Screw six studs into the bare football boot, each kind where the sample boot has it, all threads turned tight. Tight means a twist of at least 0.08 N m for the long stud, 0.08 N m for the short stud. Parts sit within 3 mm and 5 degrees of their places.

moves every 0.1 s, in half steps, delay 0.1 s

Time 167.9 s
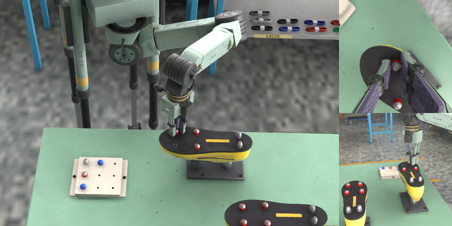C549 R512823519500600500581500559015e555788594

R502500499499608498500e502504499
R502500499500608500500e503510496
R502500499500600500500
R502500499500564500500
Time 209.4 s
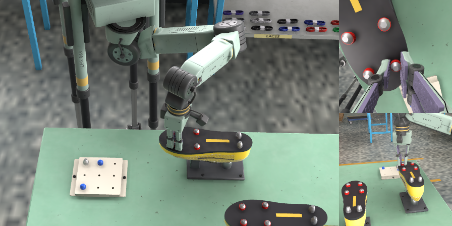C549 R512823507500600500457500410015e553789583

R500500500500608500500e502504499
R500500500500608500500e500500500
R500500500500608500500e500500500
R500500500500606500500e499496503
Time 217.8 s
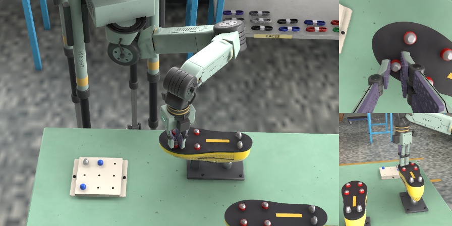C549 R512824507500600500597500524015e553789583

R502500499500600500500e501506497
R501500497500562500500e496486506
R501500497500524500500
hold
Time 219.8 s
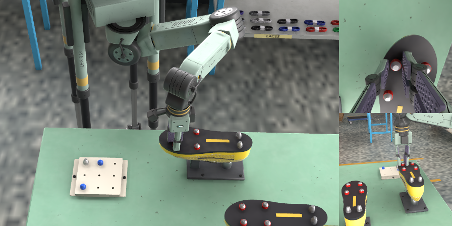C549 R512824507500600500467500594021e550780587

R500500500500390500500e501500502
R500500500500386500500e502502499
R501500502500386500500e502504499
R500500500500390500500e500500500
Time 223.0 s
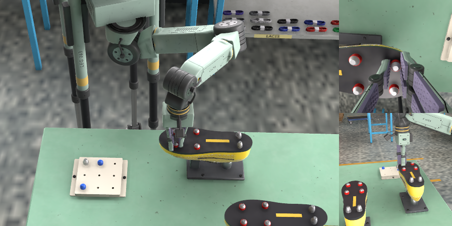C549 R512824507500600500401500514015e553789583

R501500502500610500500e500500500
R501500502500610500500e501504497
R501500502500606500500e498496501
R500500500500608500500e499500498
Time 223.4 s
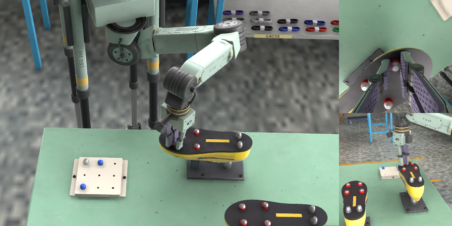C549 R512824507500600500440500580015e553789583

R500500500500608500500e498496501
R502500499500608500500e501502497
R502500499500608500500e500498500
R502500499499606498500e499500498
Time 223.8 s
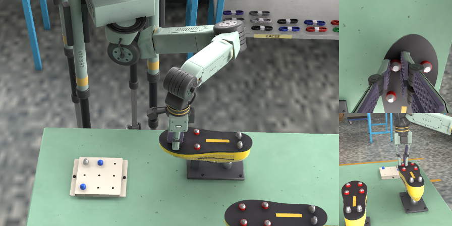C549 R512824507499600500515500599015e553789583

R502500499499608498500e498498501
R502500499500610500500e500502500
R502500499500606500500e499494503
R502500499499608498500e502502499
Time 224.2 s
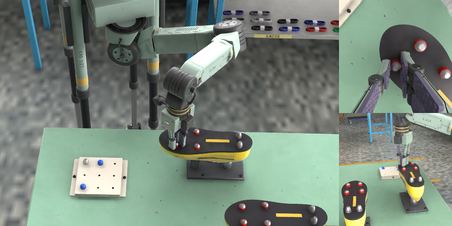C549 R512824507499600500574500567015e553789583

R502500499499608498500e501500502
R502500499500606500500
R502500499500600500500e505524488
R502500499500562500500
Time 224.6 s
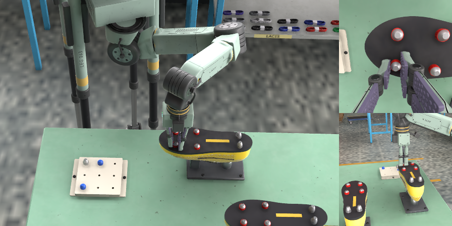C549 R512824507500600500599500487015e554792582

R502500499500524500500
hold
hold
R500500500500478500510
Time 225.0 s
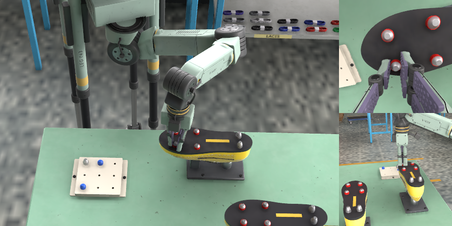C549 R512824507500600500597500476015e554793581

R500500500500452500506
R500500500500422500500
R499500498500400500500
R502500499500390500500e487452522
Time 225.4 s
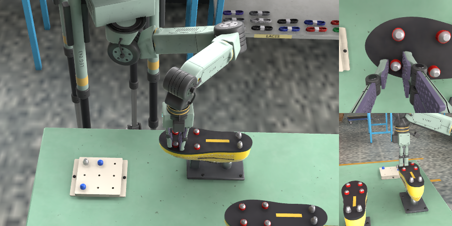C549 R512824507500600500596500527021e553787584

R500500500500390500500
R500500500500388500500e489470514
R500500500500392500500e495486507
R502500499500390500500e499496503
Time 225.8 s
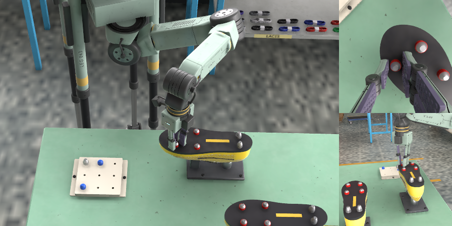C549 R512824507500600500547500588021e550780587

R500498500500390500500e499496503
R500500500500392500500e502504499
R502500499500390500500e501502502
R502500499500390500500e502504499
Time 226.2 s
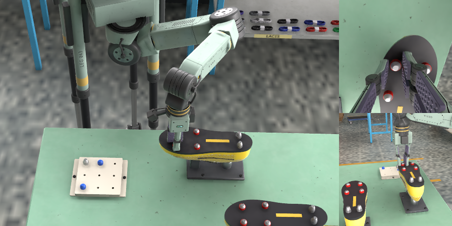C549 R512824507500600500469500595021e551780587

R500500500500390500500e497494504
R500500500500390500500e499496503
R501500502500390500500e502504499
R501500502500390500500e500500500
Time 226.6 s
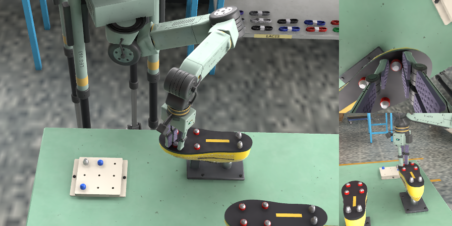C549 R512824507499600500410500543021e551780587

R500500500500390500500e501504497
R500500500500390500500e499502498
R500500500500392500500e501504497
R501500502500410500500
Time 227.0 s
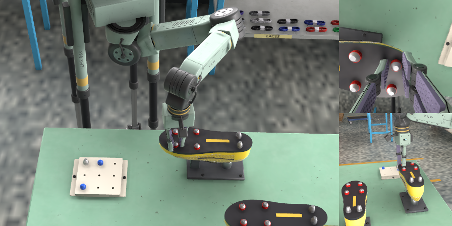C549 R512824507500600500406500465021e551781587

R500500500500440500487
R500500500500486500500
R500500500500532500500
R500500500500568500500
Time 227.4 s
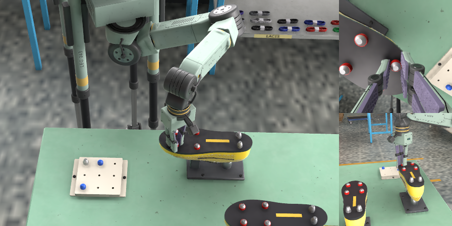C549 R512824507500600500415500447016e550779588

R500500500500590500500e514544479
R500500500500602500500
R500500500500604500500
R501500502500600500500e504512494
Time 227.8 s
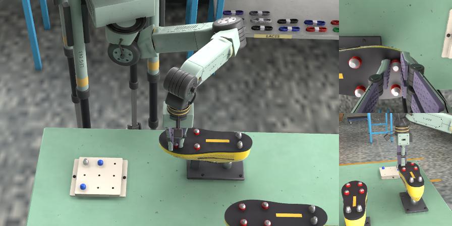C549 R512824507500600500402500520015e553789583

R501500502500598500500e501504497
R501500502500602500500e499494503
R500500500500600500500e499500498
R500500500499602498500e497490504
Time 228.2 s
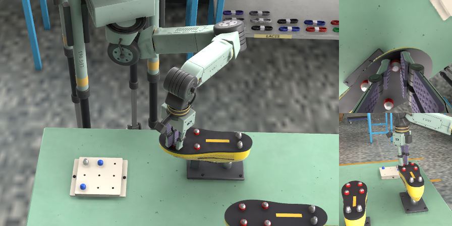C549 R512824507499600500440500580015e553789583

R502500499499602498500
R503500501500602500500e500500500
R502500499500602500500e500500500
R502500499499600498500e497490504
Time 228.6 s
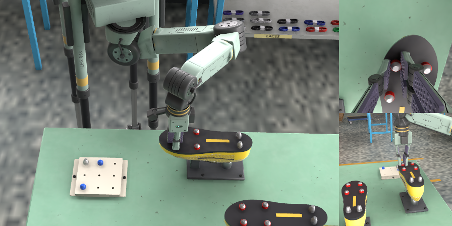C549 R512824507499600500510500599015e553789583

R502500499499600498500e500498500
R502500499499600498500e501506497
R502500499500596500500e499496503
R500500500500562500500
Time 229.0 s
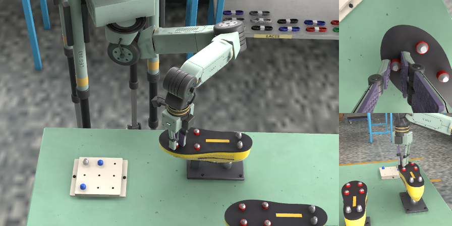C549 R512824507500600500567500574015e553789583

hold
hold
hold
R500500500500502500510
R500500500500502500506
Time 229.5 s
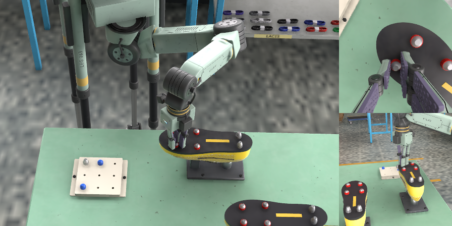C549 R512824507500600500580500561015e553788583

hold
hold
R500490500
R500470500
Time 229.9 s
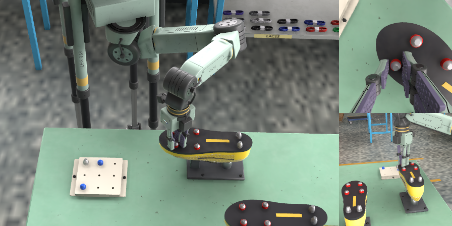C549 R512824507500600500580500560021e553788583

R499448503500500500539
R496430509
R490426525
R482432545
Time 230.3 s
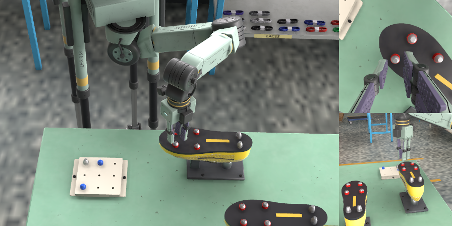C549 R511812508500600500580500560032e551782584

R477446556
R476460559
R480474550e498482532
R487486536
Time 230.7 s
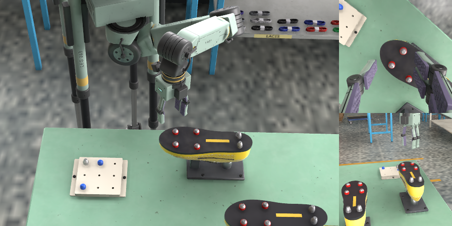C549 R507801520500600499580500560060e550778591

R493494517
R498498505
hold
hold
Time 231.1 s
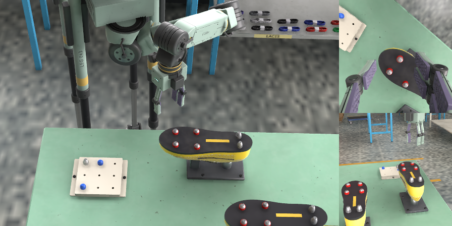C549 R505800523500600500580500560060e550777592

hold
hold
hold
hold
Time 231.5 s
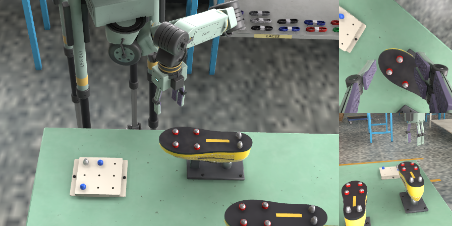C549 R505800523500600500580500560060e550777592

hold
hold
hold
hold
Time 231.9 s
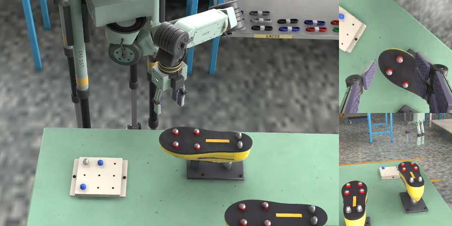C549 R505800523500600500580500560060e550777592

done
